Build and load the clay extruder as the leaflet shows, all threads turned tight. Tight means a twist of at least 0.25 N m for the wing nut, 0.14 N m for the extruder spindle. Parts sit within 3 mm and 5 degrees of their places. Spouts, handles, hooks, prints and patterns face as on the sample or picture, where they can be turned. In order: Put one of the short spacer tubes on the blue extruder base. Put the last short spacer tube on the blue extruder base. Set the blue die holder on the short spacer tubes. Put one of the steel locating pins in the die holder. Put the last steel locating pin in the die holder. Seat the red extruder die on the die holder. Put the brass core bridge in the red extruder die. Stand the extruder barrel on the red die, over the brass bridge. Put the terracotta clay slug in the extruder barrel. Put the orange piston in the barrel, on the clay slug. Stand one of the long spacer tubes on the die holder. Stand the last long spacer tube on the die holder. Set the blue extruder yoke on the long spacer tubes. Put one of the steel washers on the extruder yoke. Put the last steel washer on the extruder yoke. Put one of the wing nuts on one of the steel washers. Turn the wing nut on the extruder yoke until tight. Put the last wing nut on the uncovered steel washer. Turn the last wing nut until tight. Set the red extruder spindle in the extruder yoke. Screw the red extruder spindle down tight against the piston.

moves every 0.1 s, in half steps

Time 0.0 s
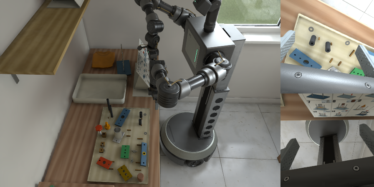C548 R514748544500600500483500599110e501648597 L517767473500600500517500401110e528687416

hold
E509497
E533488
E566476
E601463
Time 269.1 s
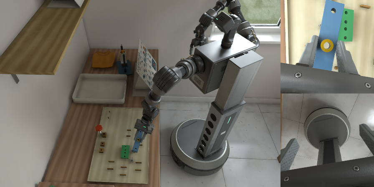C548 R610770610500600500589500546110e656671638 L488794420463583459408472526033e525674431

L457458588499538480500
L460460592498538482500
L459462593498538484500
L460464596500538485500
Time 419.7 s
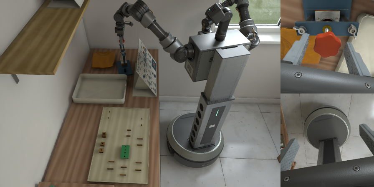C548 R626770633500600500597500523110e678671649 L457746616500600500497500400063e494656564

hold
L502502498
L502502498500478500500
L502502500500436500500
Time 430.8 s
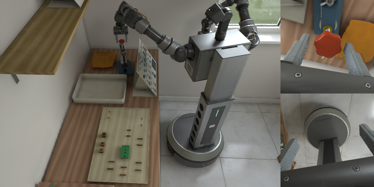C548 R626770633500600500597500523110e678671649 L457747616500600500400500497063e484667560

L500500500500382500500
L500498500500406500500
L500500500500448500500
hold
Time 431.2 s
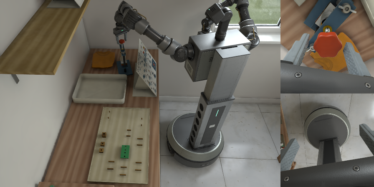C548 R626770633500600500597500523110e678670649 L457747616500600500421500438063e483668560

hold
hold
L502500500500502500497
L500500500500500500496
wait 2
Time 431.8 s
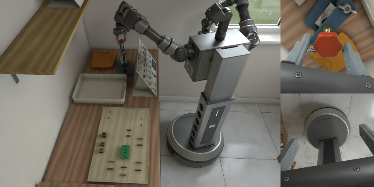C548 R626770633500600500597500523110e678670649 L457747616500600500421500438059e483668560

L502498498500500500497
hold
L500500500500500500497
L500500500
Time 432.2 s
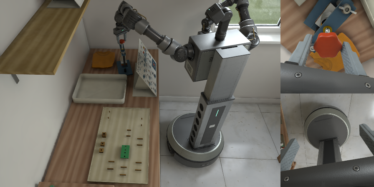C548 R626770633500600500597500523110e678670649 L457747616500600500421500438053e483668560

L500500500500500500497
hold
L500500500500500500497
hold
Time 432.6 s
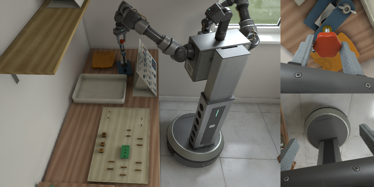C548 R626770633500600500597500523110e678670649 L457747616500600499421500438047e483668560

L502500500500502500497
hold
L502500500500508500500
L502500500500544500500
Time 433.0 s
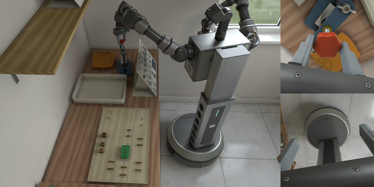C548 R626770633500600500597500523110e678670649 L457747616500600499420500440047e483668560

L502500500500586500500
L502500500500612500500
L502500500500618500500
L502500500500620500500e522474505
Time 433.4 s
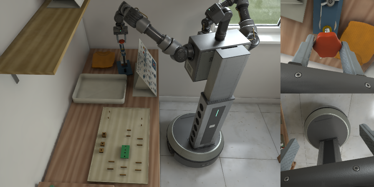C548 R626770633500600500597500523110e678671649 L457747616500600500400500503047e485664560

L502500500500620500500
L502500500500620500500
L502500500500620500500e511488505
L502500500500620500500e507494505
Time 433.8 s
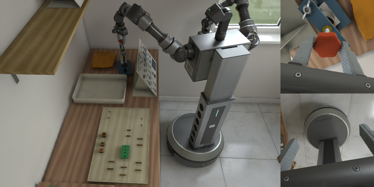C548 R626770633500600500597500523110e678671649 L457747616500600500427500568047e489660561

L502500500500618500500e502498502
L504500501500618500500e500500502
L504500501500618500500e500500502
L504500501500620500500e500502502
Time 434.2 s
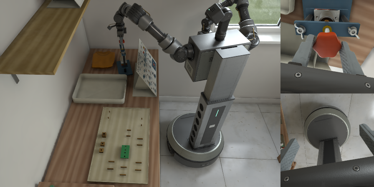C548 R626770633500600500597500523110e678671649 L457747616500600500500500600047e489660561

L504500501500618500500e498502500
L502500500500620500500e500500500
L502500500500618500500e500500500
L502500500500618500500e498502500
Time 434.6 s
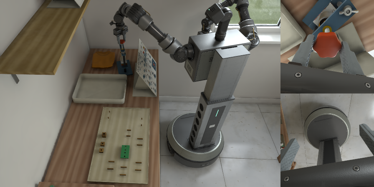C548 R626770633500600500597500523110e678671649 L457747616500600500580500561047e489660562

L502500500500620500500e500500500
L502500500500620500500e500500500
L502500500500618500500e502498500
L502500500500616500500e500500498
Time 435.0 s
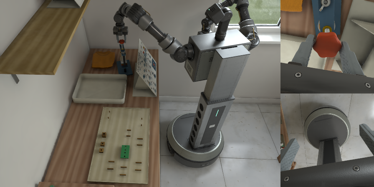C548 R626770633500600500597500523110e678671649 L457747616500600500598500483047e489660562

L502500500500618500500e498502498
L502500500500618500500
L502500500500618500500e512488502
L502500500500618500500
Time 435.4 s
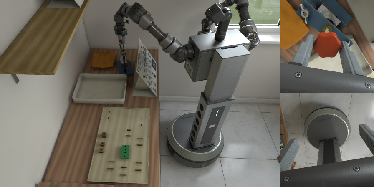C548 R626770633500600500597500523110e678671649 L457748616500600500555500416047e491659562

L502500500500610500500
L502500500500574500500
hold
hold
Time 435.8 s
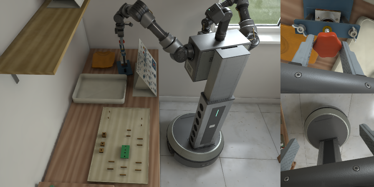C548 R626770633500600500597500523110e678671649 L457748616500600500505500400047e493656564

hold
L502500500500500500516
hold
hold
hold
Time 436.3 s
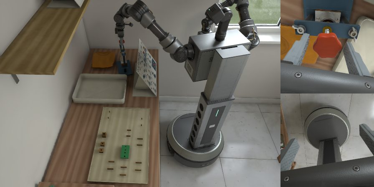C548 R626770633500600500597500523110e678671649 L457748616500600500505500400063e493656564

L500500500500474500500
L500500500500430500500
L500498500500396500500
L498498498500384500500e475522487
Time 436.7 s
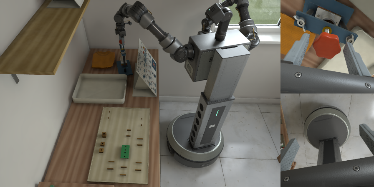C548 R626770633500600500597500523110e678671649 L457748616500600500543500410063e491658563

L500500500500382500500
L500500500500382500500
L500500500500382500500
L500498500500382500500
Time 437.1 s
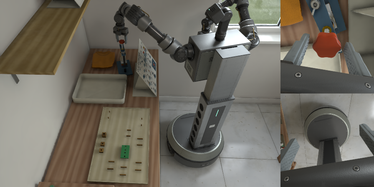C548 R626770633500600500597500523110e678671649 L457748616500600500592500460063e487662561

L500500500500382502500
L502500500500380500500
L500500500500380500500
L500500500500380500500
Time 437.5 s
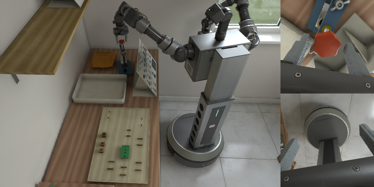C548 R626770633500600500597500523110e678671649 L457747616500600500587500549063e484666560

L500500500500382500500e496506498
L502500500500382500500e500500498
L502498498500382500500e502498500
L502498498500382500500e500500500
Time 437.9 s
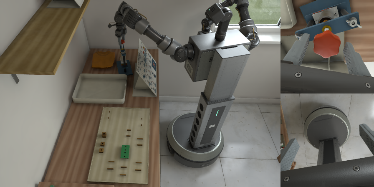C548 R626770633500600500597500523110e678671649 L457748616500600500524500597063e483667560

L500500500500380500500e502496500
L500500500500382500500
L500500500500382500500e500500500
L500500500500380500500
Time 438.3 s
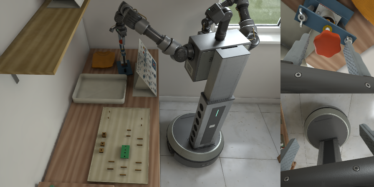C548 R626770633500600500597500523110e678671649 L457748616500600500445500583063e483667560

L500498500500382500500e504496502
L500498500500380500500
L502500500500382500500e502496500
L502500500500382500500e502498500
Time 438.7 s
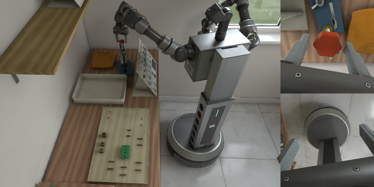C548 R626770633500600500597500523110e678671649 L457747616500600500401500517063e483667560

L500500500500380500500e502498500
L500500498500382500500e500500498
L500500498500406500500e502496498
L500500500500450500500
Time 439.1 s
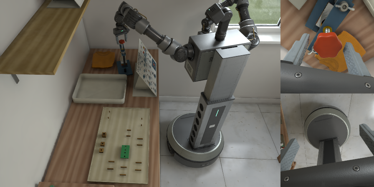C548 R626770633500600500597500523110e678670649 L457748616500600500417500444063e484667560

hold
hold
L502498500500500500500
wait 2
L500500500500500500497
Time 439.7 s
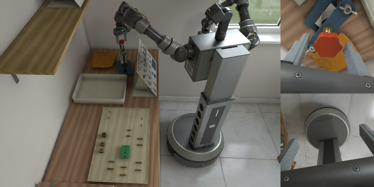C548 R626770633500600500597500523110e678671649 L457747616500600500422500438063e484666560

hold
hold
L500500500500500500497
hold
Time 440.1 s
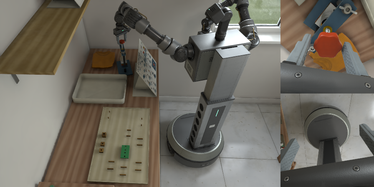C548 R626770633500600500597500523110e678671649 L457748616500600500422500438057e484667560

L500498498500500500497
hold
L500500500500500500497
hold
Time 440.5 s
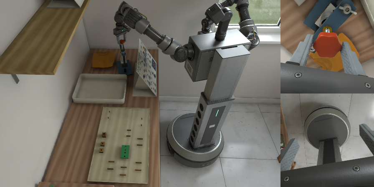C548 R626770633500600500597500523110e678671649 L457747616500600500422500438051e484666560

L500500500500500500497
hold
L502500500500500500497
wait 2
L502500500500508500500
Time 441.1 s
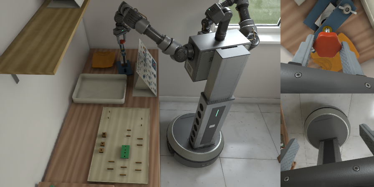C548 R626770633500600500597500523110e678670649 L457748616500600500422500438047e484667560

L502500500500544500500
L502500500500582500500
L502500500500606500500
L502500500500612500500
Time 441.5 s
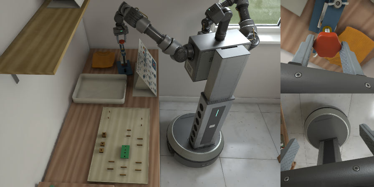C548 R626770633500600500597500523110e678671649 L457748616500600500402500479047e485664560

L502500500500612500500
L502500500500612500500
L502500500500610500500
L502500500500610500500e509490505
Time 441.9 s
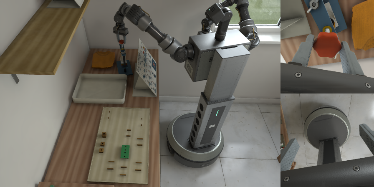C548 R626770633500600500597500523110e678671649 L457748616500600500415500553047e488661561

L502500500500610500500e502500502
L502500500500612500500
L502500500500610500500e502500502
L502500500500610502500e500500502
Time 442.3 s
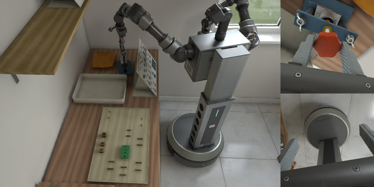C548 R626770633500600500597500523110e678671649 L457748616500600500475500597047e490660562

L502500500500610500500e496502499
L502500500500610500500e498500500
L502500500500612500500e500500502
L502500500500612500500e500502500
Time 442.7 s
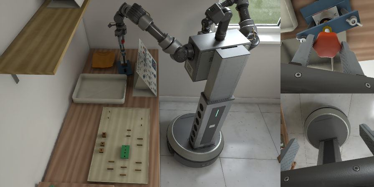C548 R626770633500600500597500523110e678671649 L457748616500600500549500587047e489660562

L502500500500610500500e500500500
L502500500500610500500e500500500
L502500500500612500500e500500500
L502500500500610500500e500500502
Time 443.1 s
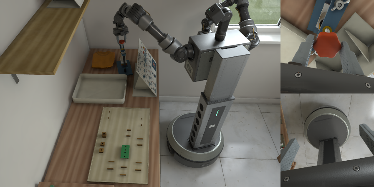C548 R626770633500600500597500523110e678671649 L457748616500600500596500528047e489660562

L502500500500610500500e498502500
L502500500500610500500e500500500
L502500500500610500500e500500500
L502500500500612500500e500500500
